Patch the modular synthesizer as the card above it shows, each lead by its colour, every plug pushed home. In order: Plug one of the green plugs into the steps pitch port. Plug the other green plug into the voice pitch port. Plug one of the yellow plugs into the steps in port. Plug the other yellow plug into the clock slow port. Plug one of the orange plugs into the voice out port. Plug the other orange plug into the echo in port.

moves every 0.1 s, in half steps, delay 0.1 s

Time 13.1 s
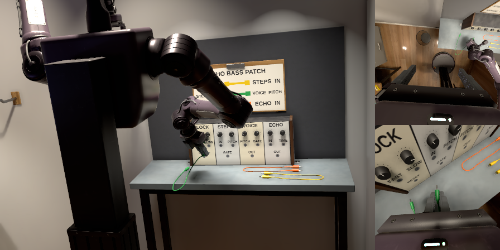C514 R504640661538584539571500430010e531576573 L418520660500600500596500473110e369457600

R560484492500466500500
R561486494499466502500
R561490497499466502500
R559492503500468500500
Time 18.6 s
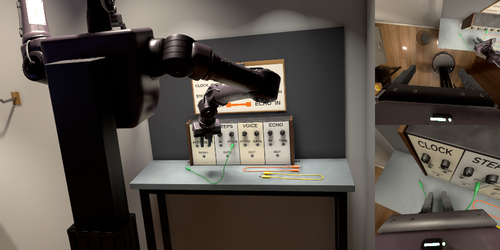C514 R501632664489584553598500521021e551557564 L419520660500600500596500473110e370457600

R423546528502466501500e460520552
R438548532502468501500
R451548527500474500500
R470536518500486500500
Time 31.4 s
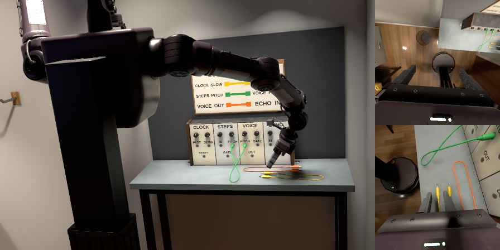C514 R563648629448584518534500594028e553548569 L419520660500600500596500473110e369457600

hold
R494496498
hold
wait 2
R488522499
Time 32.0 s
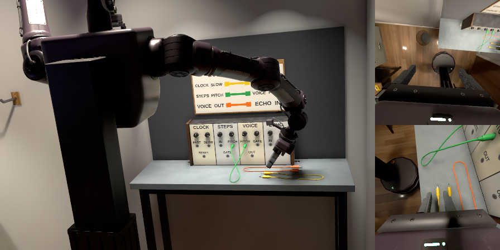C514 R563648629449584518534500594028e553548569 L419520660500600500596500473110e369457600

R479546502500498500500
R478548504
R485538504
R490526500
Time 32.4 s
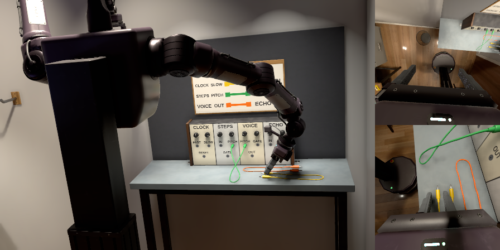C514 R560656630448584518533500594028e549553573 L419520660500600500596500473110e369457600

R492514497
R495504496
hold
hold
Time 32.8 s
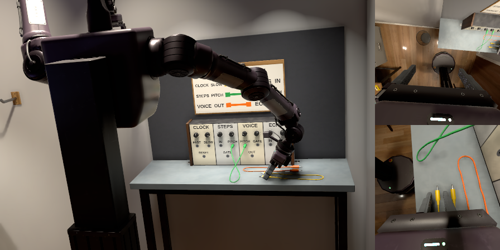C514 R559661630448584518533500594028e545556576 L419520660500600500596500473110e369457600

R497498498500500497472
hold
R497498498500500500500
hold
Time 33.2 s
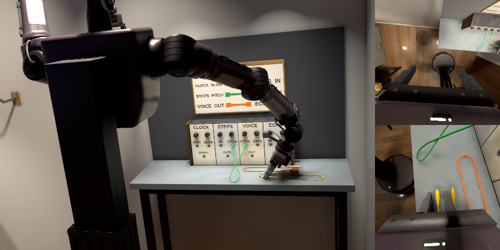C514 R559661630449584518533500594027e546556576 L419520660500600500596500473110e369457600

hold
hold
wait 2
R498484496
R502472494500502500500
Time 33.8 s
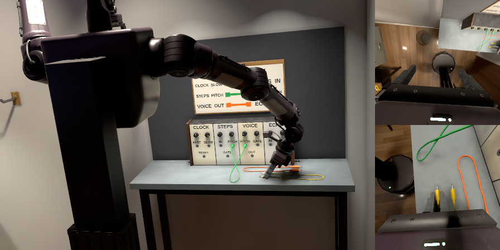C514 R559661630449584518533500594010e545556576 L419520660500600500596500473110e369457600

R505462494500512500500
R502454497500522500500
R499442504500530500500
R495432514502536501500
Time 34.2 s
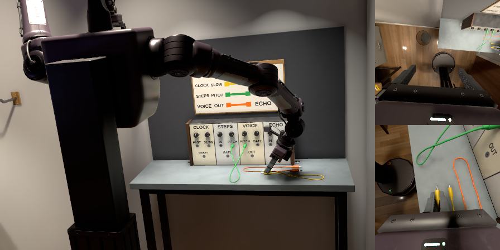C514 R561653630451584522541500591010e553551566 L419520660500600500596500473110e369457600

R489432526502538501500
R478438534500536500500
R469444539500536500500
R464450543500536500500
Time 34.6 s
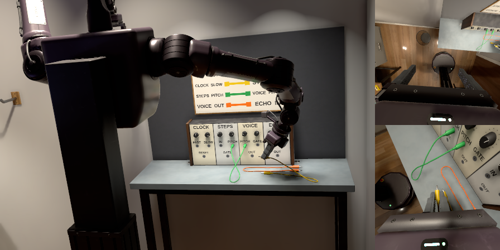C514 R559639636459584535565500576010e559546549 L419520660500600500596500473110e369457600

R458456541502536501500
R454460541502538501500
R448466539500538500500
R446472537500536500500e499504509
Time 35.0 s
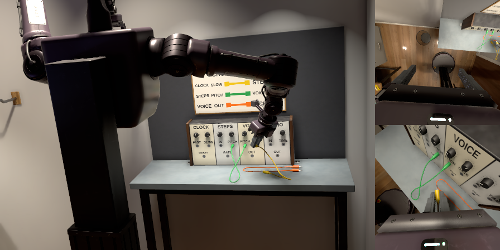C514 R551630645470584546584500555010e560545544 L419520660500600500596500473110e369457600

R442478537500536500500e497508518
R438482534500536500500
R433490531500538500500
R433496528500538500500
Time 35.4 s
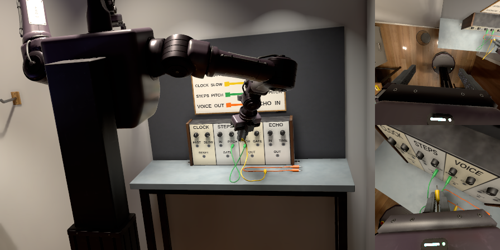C514 R538625654484584552596500529010e560546546 L419520660500600500596500473110e370457600

R432504525500536500500
R435514522500536500500
R441528524500538500500
R450538525500536500500
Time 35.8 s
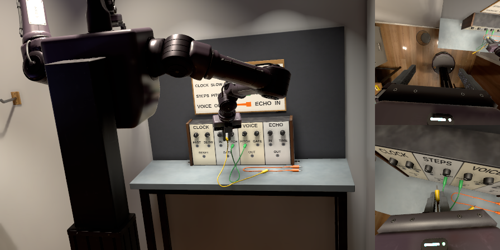C514 R524626660499584554600500501010e556554554 L419520660500600500596500473110e370457600

R467542528501532498500
R485542528501526498500
R494530518500516500500
R500516510
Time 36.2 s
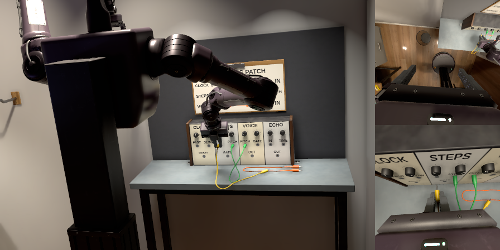C514 R517636667513584553597500476010e548563564 L419520660500600500596500473110e370457600

R501506506
R500500500e499494509
hold
hold
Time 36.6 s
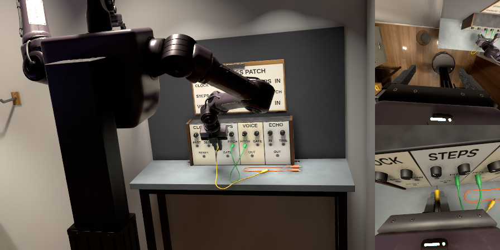C514 R517638669514584552597500474010e546564566 L419520660500600500596500473110e369457600

hold
hold
hold
hold
hold
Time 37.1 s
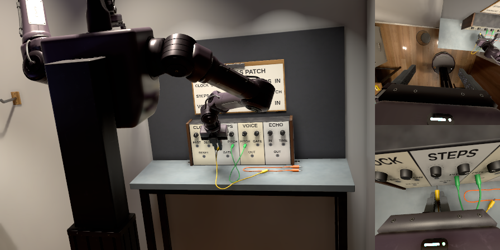C514 R517638669514584552597500474010e546564566 L419520660500600500596500473110e369457600

hold
R501498498
hold
hold
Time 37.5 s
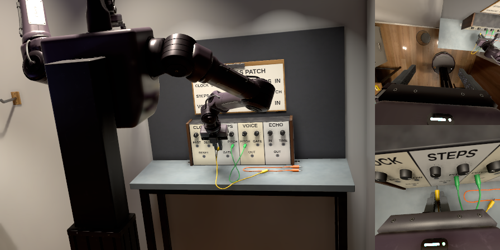C514 R517638669514584552597500474010e546564566 L419520660500600500596500473110e369457600

hold
R501500508
R503500520497502500500
R503498520
R502498514
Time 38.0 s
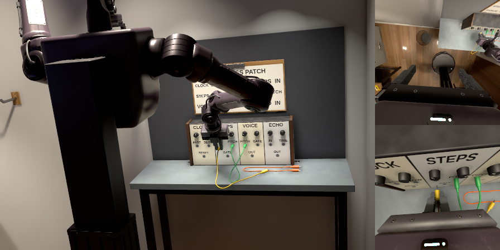C514 R518638671514585552596500473010e545564568 L419520660500600500596500473110e369457600

R503498510
R502498511
R502498514
R506498519501500498500
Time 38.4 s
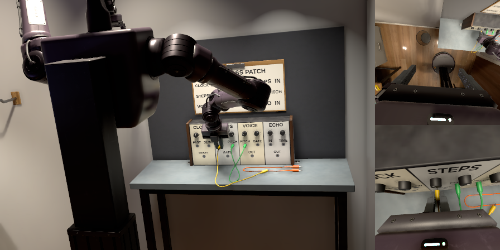C514 R518638674514585551596500473010e544564570 L419520660500600500596500473110e369457600

R507496525504500498500
R507496527
R506494522
hold
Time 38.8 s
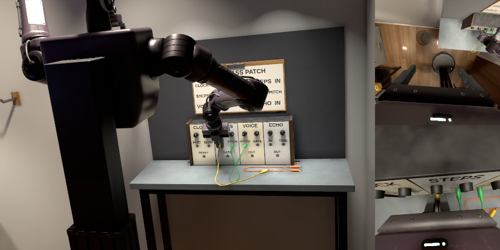C514 R519638677514585551597499474010e542564572 L418520660500600500596500473110e370457600

R508494520506502499500
hold
hold
R504496508504502501500
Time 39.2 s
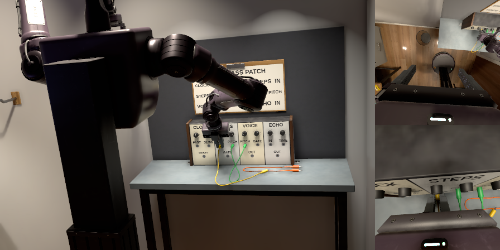C514 R519638677514585551597499474010e542565573 L418520660500600500596500473110e370457600

R500498497502502501511
R499498494
hold
hold
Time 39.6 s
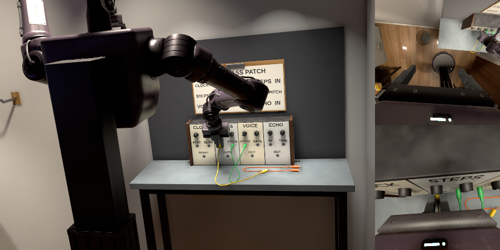C514 R519638677514585551596500473010e543565572 L419521661500600500596500473110e370457600

hold
hold
R498496496
R495484489
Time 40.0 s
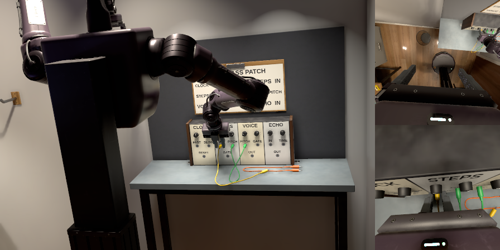C514 R519638676514585551596500473021e543565571 L418520660500600500596500473110e369457600

R495468479500502500500
R501462464500510500500
R511460451500520500500e517492480
R530466435500528500500e522490469
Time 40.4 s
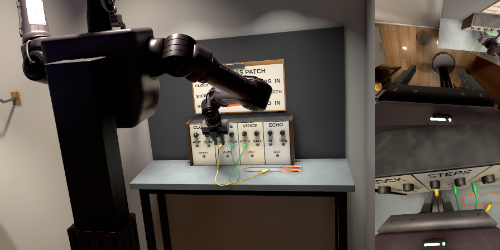C514 R519633672516585551595500470021e545564568 L419520660500600500596500473110e369457600

R549472422500534500500e524490456
R564484421500534500500e525488452
R574496428501534498507e522486452
R582512438500536500500e518486458
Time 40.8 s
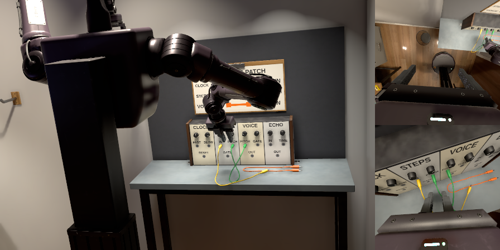C514 R529627656527584546586500448021e551561558 L419520660500600500596500473110e370457600

R586524449500536500500
R586540463500534497500
R579552476501534498500
R561564487500530500500
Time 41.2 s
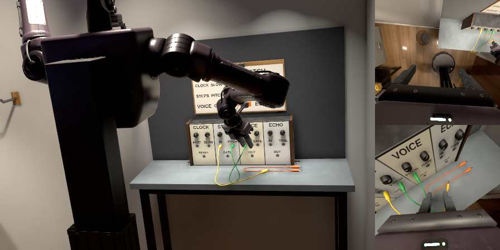C514 R548632645539584537569500427028e554558550 L419520660500600500596500473110e369457600

R539566494500524500500
R518550498501514498500
R503530500
R498512499
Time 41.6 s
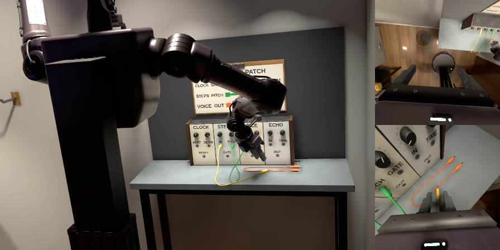C514 R559646644545584530554500416028e552563551 L419520660500600500596500473110e369457600

hold
hold
hold
R498498499
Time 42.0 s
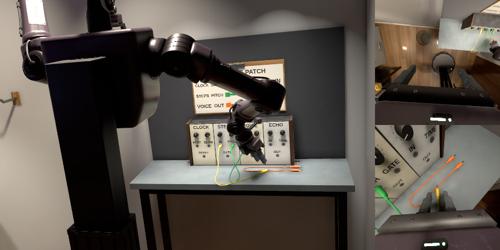C514 R559648643546584530554500416028e551563551 L419520660500600500596500473110e369457600

hold
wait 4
R496498499
hold
hold
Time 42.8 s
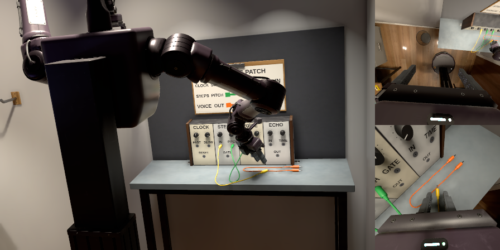C514 R559648644546584530554500416028e551563551 L419520660500600500596500473110e369457600

hold
R502522504500502500500e494506518
R507546507498504499500
R507548507
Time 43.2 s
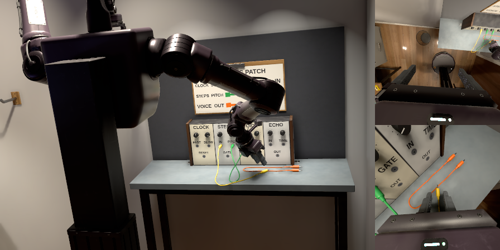C514 R559652644546584529553500415028e551564552 L419520660500600500596500473110e370457600

R505540504
R504526501
R503514500
hold
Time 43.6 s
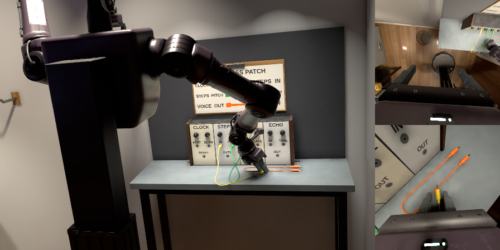C514 R561660645547584528553499415028e548567556 L419520660500600500596500473110e370457600

hold
R497500498500500500472
hold
hold
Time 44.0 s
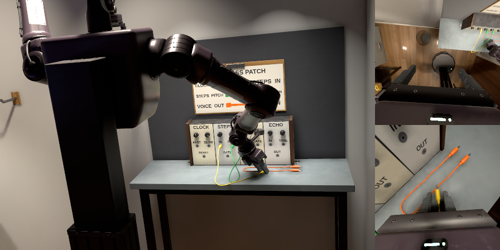C514 R561660646547584528553500415028e548567556 L419520660500600500596500473110e370457600

hold
hold
hold
hold
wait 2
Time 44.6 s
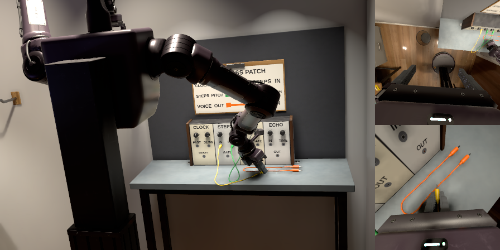C514 R561661645546584528553500415010e548567556 L419520660500600500596500473110e370457600

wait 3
R497486498
R492470494502498501500
R486452492502490501500
R477438494500482500500
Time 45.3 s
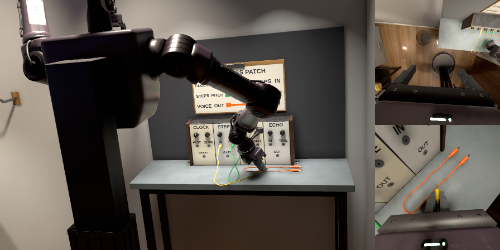C514 R560658645546584529553500415010e549566554 L419520660500600500596500473110e370457600

R462422502500476500500e521468488
R447412511500472500500
R432418520498470499500
R420428526500470500500
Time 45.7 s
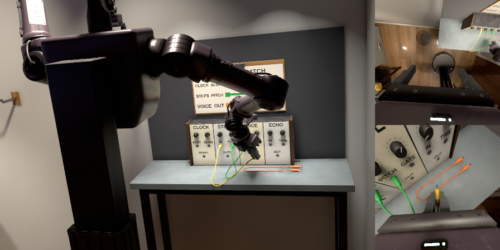C514 R552642645540584537567501426010e554559550 L419520660500600500596500473110e370457600

R409446533500470500500
R404464537500472500500e484512543
R399480541500472500500
R398494540500470500500
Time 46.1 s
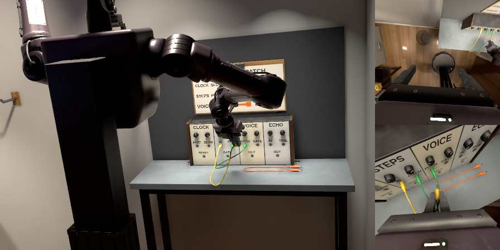C514 R533630653531584545583500444010e553560555 L419520660500600500596500473110e370457600

R399510541500470500500
R405522543500470500500
R421532544500474500500e469512547
R442534547502478501500
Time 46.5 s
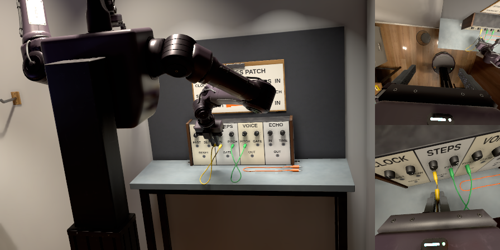C514 R511632662520584550593500464010e546565565 L419520660500600500596500473110e370457600

R470526538
R493516527500496500500
R501506513
hold
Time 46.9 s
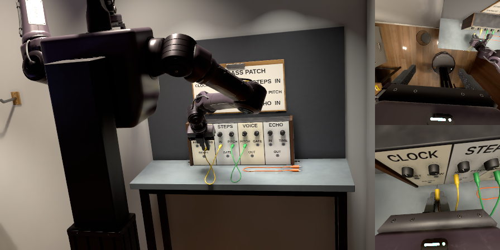C514 R504638671514584552596500474010e541566573 L418520660500600500596500473110e369457600

hold
hold
hold
hold
